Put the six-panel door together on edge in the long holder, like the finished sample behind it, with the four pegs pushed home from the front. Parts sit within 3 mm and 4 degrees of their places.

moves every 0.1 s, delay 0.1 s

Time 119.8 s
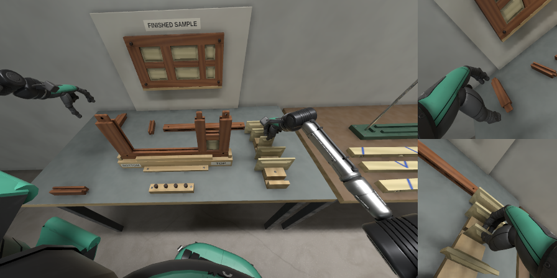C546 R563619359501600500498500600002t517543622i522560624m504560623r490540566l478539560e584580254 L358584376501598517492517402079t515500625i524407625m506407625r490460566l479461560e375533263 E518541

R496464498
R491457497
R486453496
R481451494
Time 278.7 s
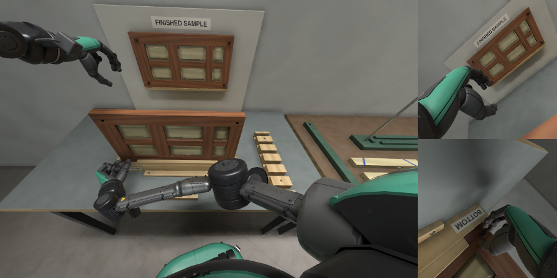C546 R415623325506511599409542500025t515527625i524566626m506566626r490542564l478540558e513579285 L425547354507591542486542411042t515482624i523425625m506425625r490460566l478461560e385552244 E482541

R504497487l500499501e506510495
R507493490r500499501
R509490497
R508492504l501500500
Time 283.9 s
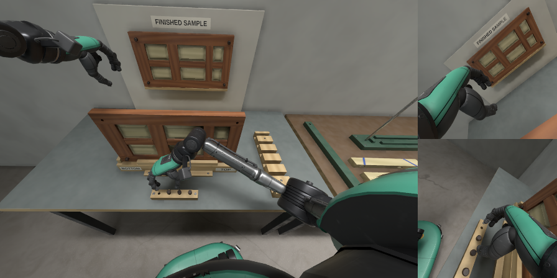C546 R464620301500599483400500499052t515513625i524580626m506580626r490541565l479539559e562595281 L425547354507591542486542411042t515482624i523425625m506425625r490460566l478461560e385552244 E482541

R499519500t500506500i500495500m500495500
R499521500500500499500t500505500i500494500m500494500
R499520500t500505500i500494500m500495500
R499517500t500505500i500494500m500494500
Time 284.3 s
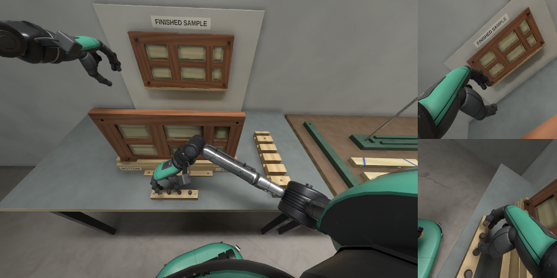C546 R464628301501599483400501499036t515521625i524572626m506573626r490541565l479539559e562596279 L425547354507591542486542411042t515482624i523425625m506425625r490460566l478461560e385552244 E482541

R500509500t500505500i500494500m500494500
Rt500506500i500494500m500494500
Rt500506500i500494500m500494500
R500500500t500506500i500494500m500494500
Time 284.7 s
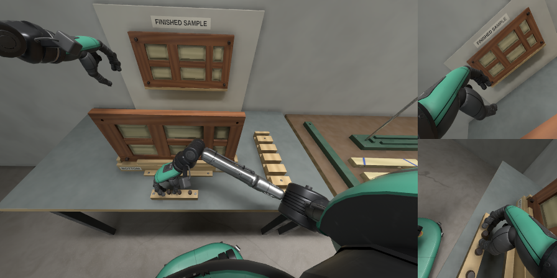C546 R464632301501599483400501499022t515528625i524564626m506565626r490541565l479539559e562596278 L425547354507591542486542411042t515482624i523425625m506425625r490460566l478461560e385552244 E482541

Rt500506500i500494500m500494500
Rt500506500i500494500m500494500
Rt500506500i500494500m500494500
Rt500502499i499496499m500499499
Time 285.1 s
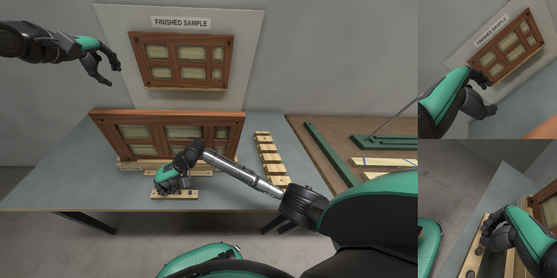C546 R464632301501599483400501499009t515534625i524558626m506558626r490541565l479539559e562596278 L425547354507591542486542411042t515482624i523425625m506425625r490460566l478461560e385552244 E482541

Rt501507497m500498498
Rt501510496i499497498m500497497r500500497l500500497
Rt501509498m500497499
Rt501506499i499497499r500500497
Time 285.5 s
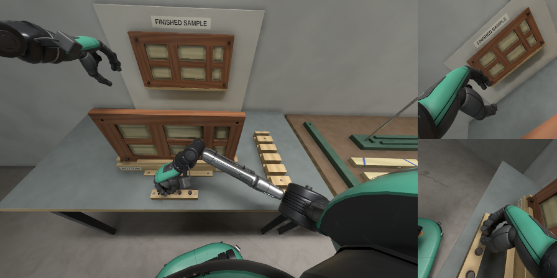C546 R464632301501599483400501499007t515535624i524557626m506558625r490541564l479539558e562596278 L425547354507591542486542411042t515482624i523425625m506425625r490460566l478461560e385552244 E482541

Rr500500497l501501498
Rl501501498
R500498500r500501498l500501498
R500493500
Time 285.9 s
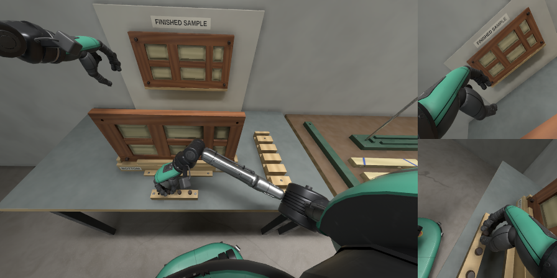C546 R464632301501599483400501499008t515535625i524557626m506558626r490541560l479540555e562596278 L425547354507591542486542411042t515482624i523425625m506425625r490460566l478461560e385552244 E482541

R500487501t500507498i499496499r500501499
R503482505505501498500
R506480510510503495500
R509488514513504493500r500500499l501500499
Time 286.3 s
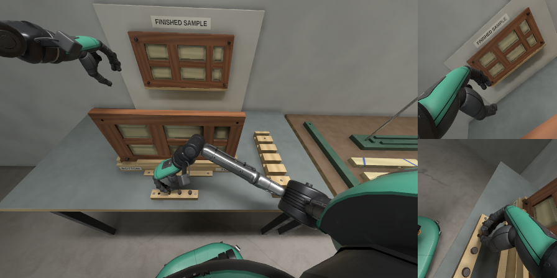C546 R465626302503599488400503500008t515535625i524557626m506558626r490542559l478541554e562595280 L425547354507591542486542411042t515482624i523425625m506425625r490460566l478461560e385552244 E482541

R511497516515503492500t501508497m500496498
R512502516516503492500r500501498l500500499
R514503516517504492500t501508498i499495498
R516503514517504493500l500500499
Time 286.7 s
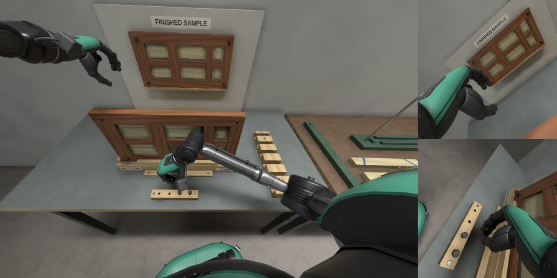C546 R470624310514598510401514507007t515535624i524557626m506558625r490542558l478541553e564593283 L425547354507591542486542411042t515482624i523425625m506425625r490460566l478461560e385552244 E482541

R518502512517503493500
R522502509517502492500
R527502506518502492500
R536501500518502493500
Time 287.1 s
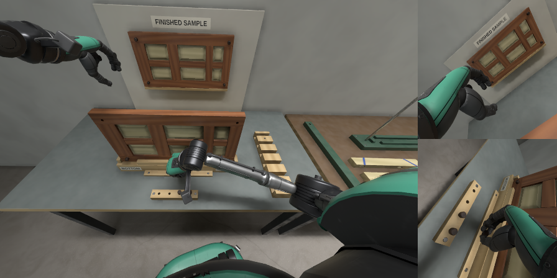C546 R479625316526590534404522516007t515535625i524557626m506558625r490543557l478541552e569591283 L425547354507591542486542411042t515482624i523425625m506425625r490460566l478461560e385552244 E482541

R543500494517501493500
R545504487515501494500
R543507483513501494500
R536504486513498494500
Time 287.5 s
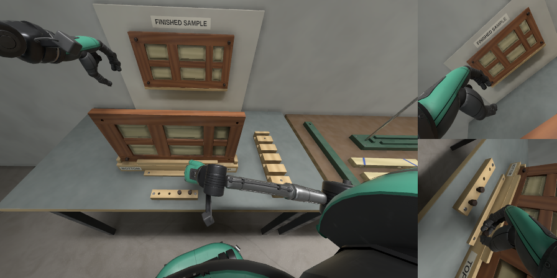C546 R495625314533578552406525522007t515535625i524557626m506558625r490543557l478541552e585588278 L425547354507591542486543411042t515482624i523425625m506425625r490460566l478461560e385552244 E482541

R527500492515494493500
R522498496515492492500
R521497498515491493500
R520498500515491493500
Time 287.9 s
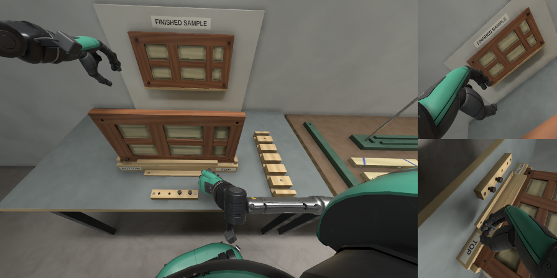C546 R508625311535562570407529521007t515535625i524557626m506558625r490543557l478541552e597581272 L425547354507591542486543411042t515482624i523425625m506425625r490460566l478461560e385552244 E482541

R518499501514490493500
R516499504514489494500
R516499505513488494500
R515500505513488494500
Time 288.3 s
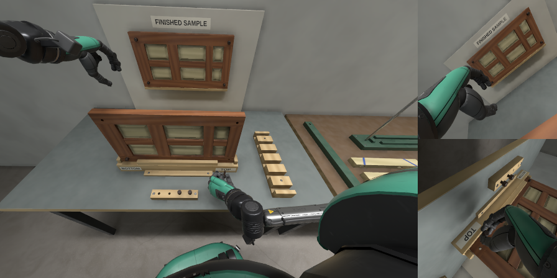C546 R517623312526539588407535512007t515535625i524557626m506558625r490543557l478541552e606573270 L425547354507591542486543411042t515482624i523425625m506425625r490460566l478461560e385552244 E482541

R514500506513488495500
R512501508512488495500
R511500510510489496500
R507500512506493497500
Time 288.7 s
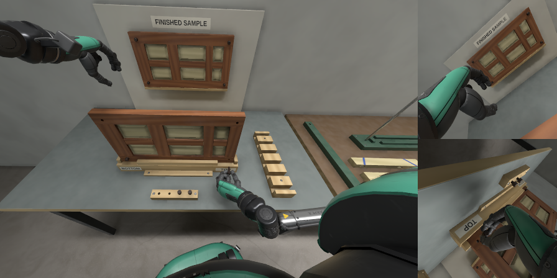C546 R522623316511521597409541502007t515535625i524557626m506558625r490543557l478541552e612564268 L425547354507591542486543411042t515482624i523425625m506425625r490460566l478461560e385552244 E482541

R503500512503496498500
R501500509
hold
hold
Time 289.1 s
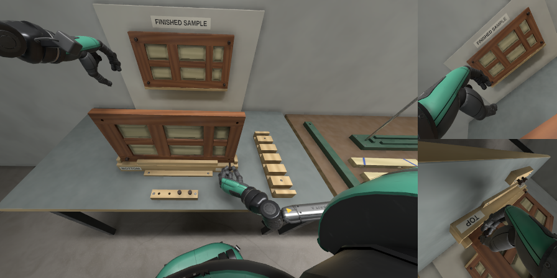C546 R523623320506516598410543499007t515535625i524557626m506558625r490543557l478541552e613560269 L425547354507591542486542411042t515482624i523425625m506425625r490460566l478461560e385552244 E482541

hold
R500499500500499500500
R500499501501498500500
R500499502501497500500
R500500502501497500500i500497499
